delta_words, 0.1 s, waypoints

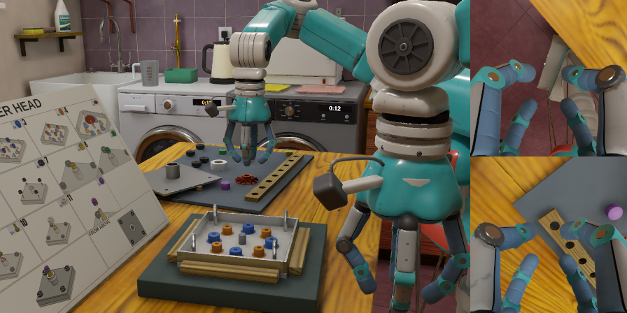R 27 276 976, -1 100 0, 23 0 97, 34, tips 0 -24 123, 23 0 123, 0 24 123, -23 0 123. L 146 237 404, -1 100 0, -96 -1 27, 38, tips 0 25 123, 25 0 123, 0 -26 123, -25 0 123. Base. Camera 383, 0 27 96, 100 1 0

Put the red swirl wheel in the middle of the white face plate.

R left 1 down 1 away 55 tipaway 0 close 1t500500500i500500500m500500500r501500499 L right 0 cw 1 close 1t500500500i501500500m500500500r499500500 B500500500
